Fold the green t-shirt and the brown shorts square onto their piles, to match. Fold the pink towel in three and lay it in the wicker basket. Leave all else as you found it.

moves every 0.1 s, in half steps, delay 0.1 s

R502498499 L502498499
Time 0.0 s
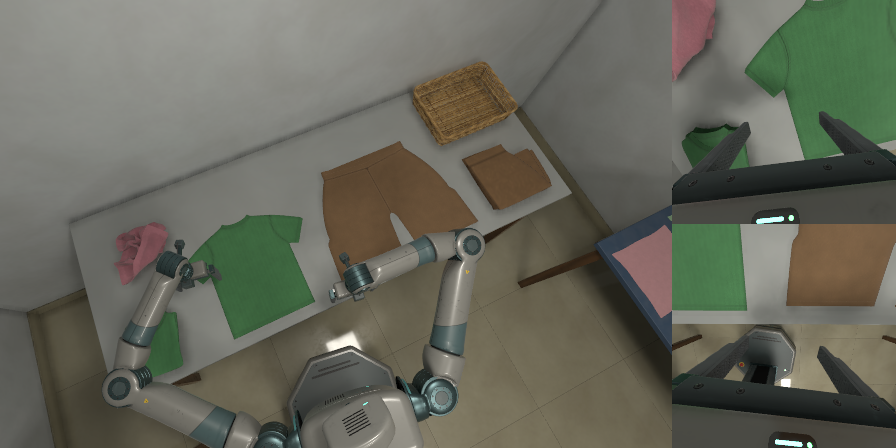C570 R522833305500600500596500528128e603773330 L388843318500600500596500528128e364787236

R502496499 L502494499
R502486499e500490500 L502484499e502488506
R502472499e500476500 L503470498e502474506
R503456498e500462500 L503454498e502460506
R503442498e500452500 L503442498e502452506
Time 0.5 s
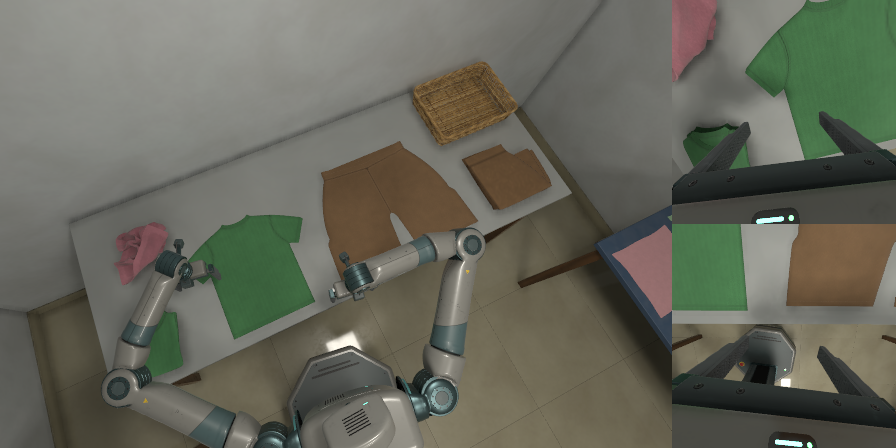C570 R522830305500600500596500528128e602769330 L388840318500600500596500528128e364784236

R503440498e500448500 L502438499e502448506
R502440499e500446500 L502438499e502446506
R502444499e500448500 L503444498e502446506
R502446499e500450500 L503444498e502448506
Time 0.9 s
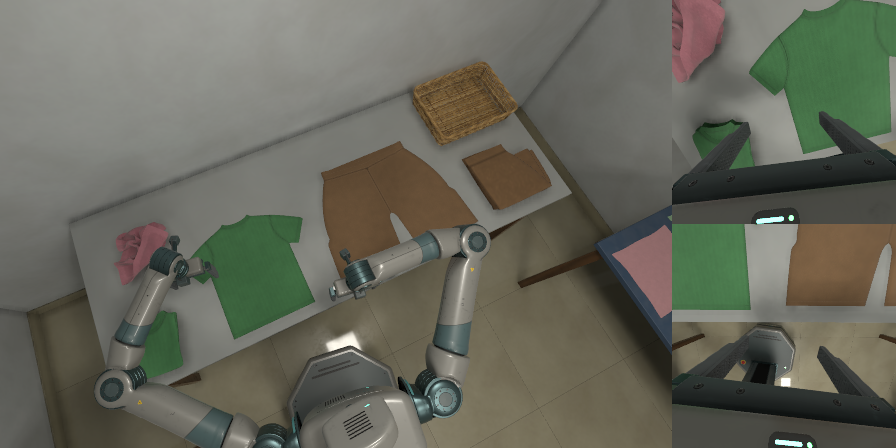C570 R522820305500600500596500528128e603760330 L388830318500600500596500528128e364774237

R503448498e500454500 L503448498e502450506
R503452498e498456501 L502450499e502454506
R503450498e500456503 L502450499e502452506
R502446499e498450501 L502446499e502448506
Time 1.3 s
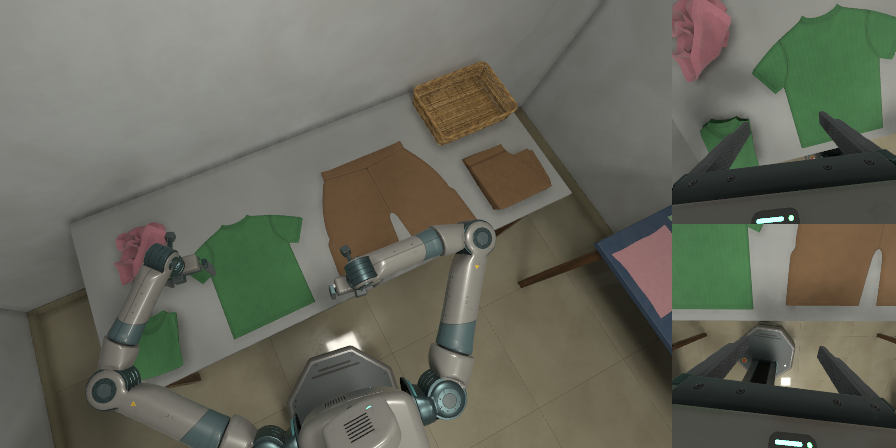C570 R522812305500600500596500528128e603751330 L388822318500600500596500528128e364766237

R502446499e500450500 L503444498e502448506
R502448499e500452500 L503446498e502450506
R503450498e500454500 L503448498e502452506
R503450498e501456502 L502450499e502454506
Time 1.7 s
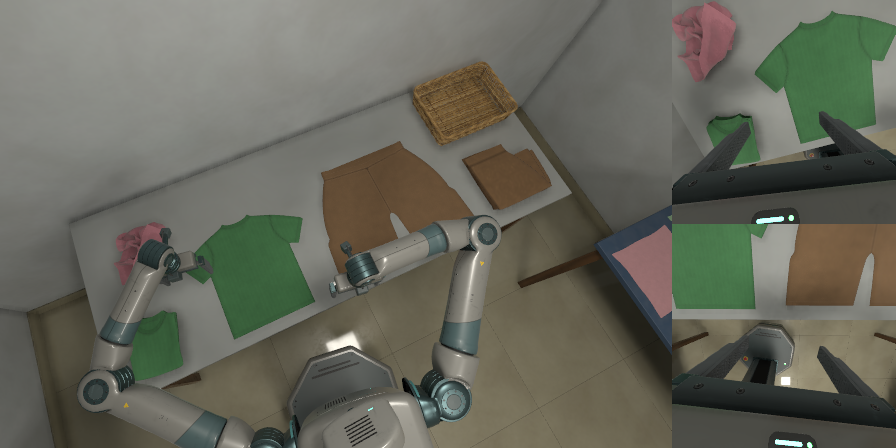C570 R522804305500600500596500528128e603745330 L388814318500600500596500528128e364759237

R503450498e500454503 L502450499e502452506
R502454499e500456503 L502454499e501452504
R502464499e500462503 L503462498e501458504
R502478499 L503476498e502474506
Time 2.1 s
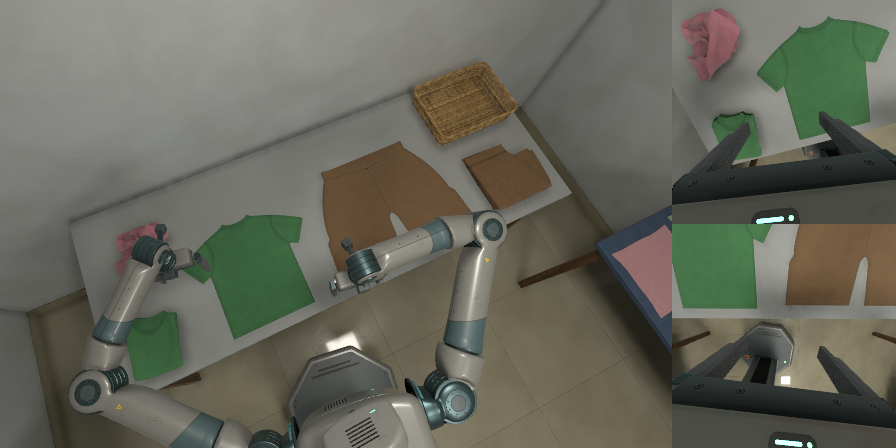C570 R522795305500600500596500528128e603734330 L388805318500600500596500528128e364749237

hold
hold
hold
B502501501
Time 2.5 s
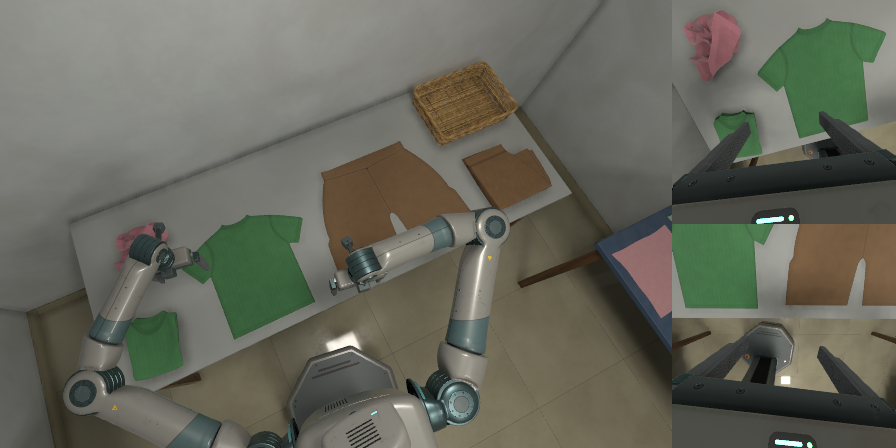C570 R522793305500600500596500528128e603733330 L388803318500600500596500528128e364747237

B508507505
B518517511
R496500501 L496502501 B529527516
B538535521
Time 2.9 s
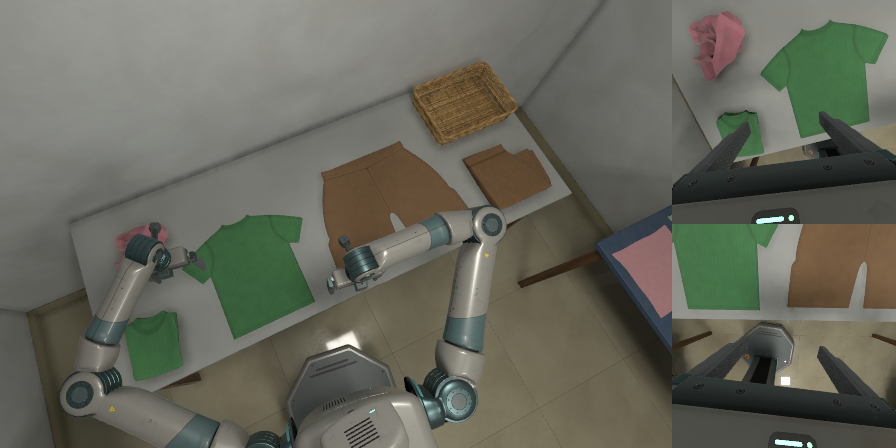C570 R518793307499600500596500529128e597733333 L384802317499600500595501530128e360747237

B544540525
B545542526
B543540525
B539536523
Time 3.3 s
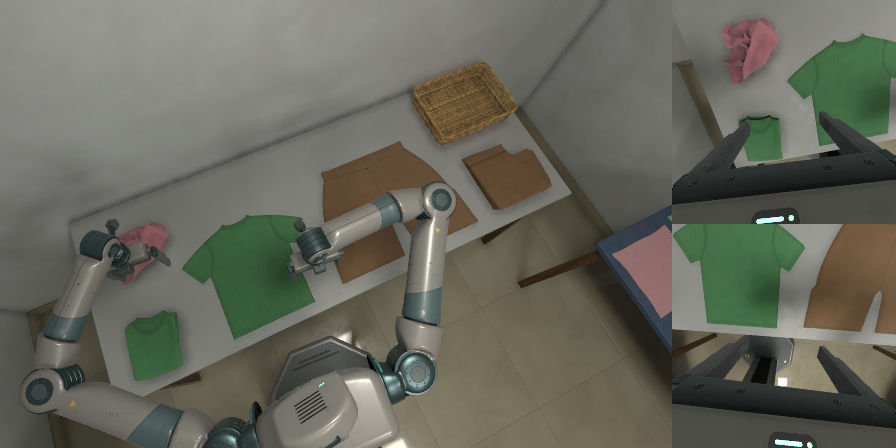C570 R484794321501600499593500537128e559733354 L349804321500600500593500537128e331747237

B532529519
B523521514
B512511508
hold
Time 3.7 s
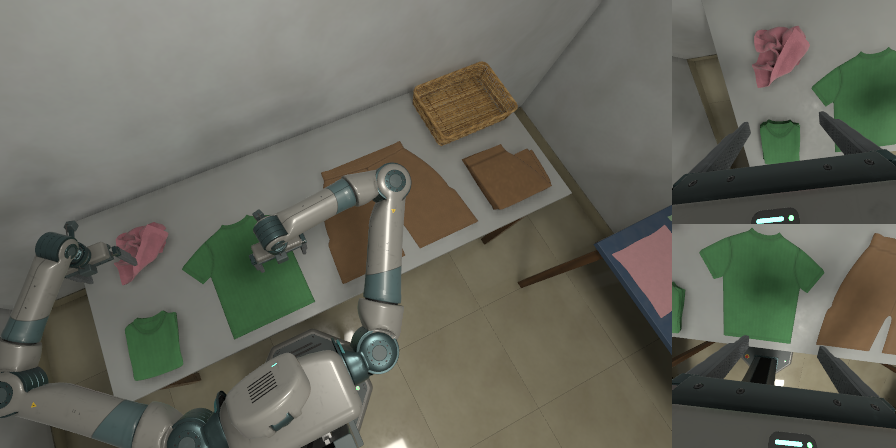C570 R463793327501600500591499541128e540733362 L329804320501600500591499542128e317747235

hold
hold
hold
hold
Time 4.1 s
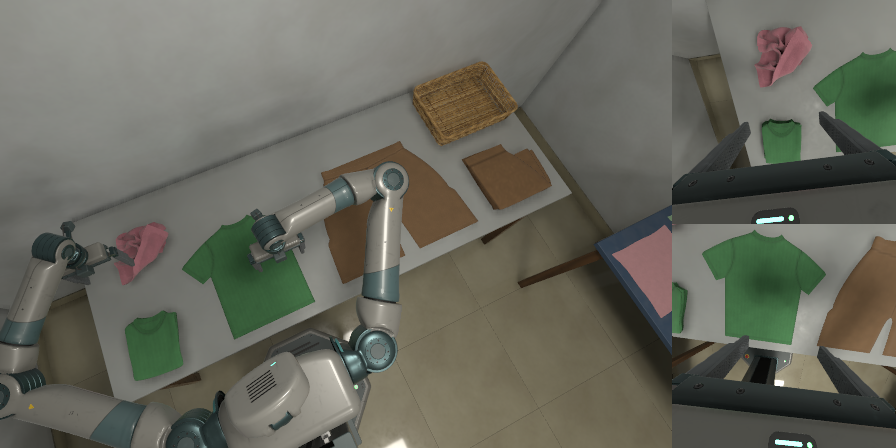C570 R465793326500600500591500542128e540733362 L330802319500600500591500542128e317747235

hold
hold
hold
R502504493500500500490 L509500498500500500490
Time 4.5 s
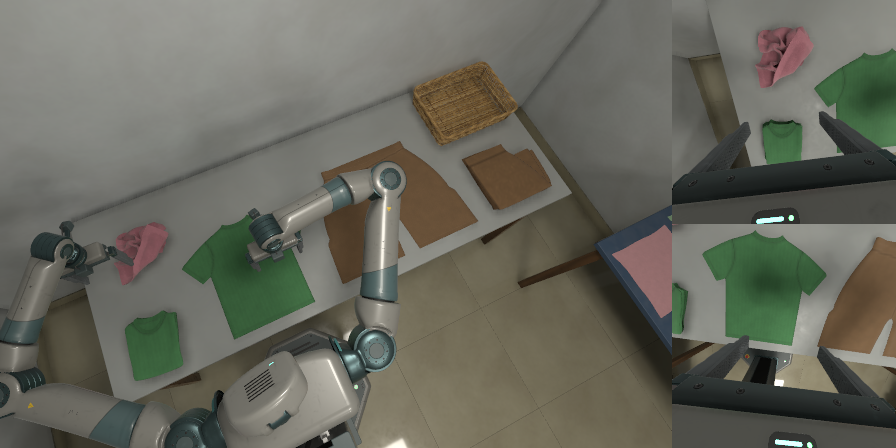C570 R463793327501600500591500542128e540733362 L329804319500600500591500542128e317747235

R482532476 L522524506
R461564454500500500490 L536554516500500500490
R445588439 L548576522
R439594431501500502491 L555582524500500500490
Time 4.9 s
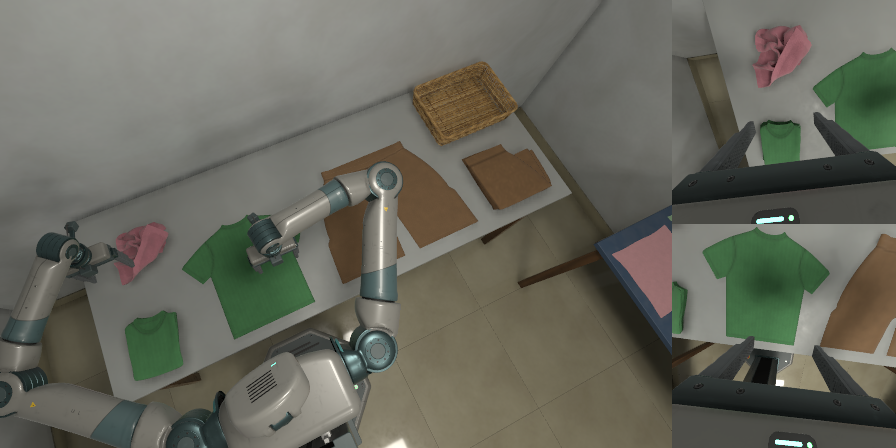C570 R459800322501600500591499541108e530737364 L333809321500600500591500542108e318750238

R441596429 L557582523
R441596427500500503490 L558580522501500502491
R442596428 L558580522e511532542
R442596428498500501490 L559580523500502500490
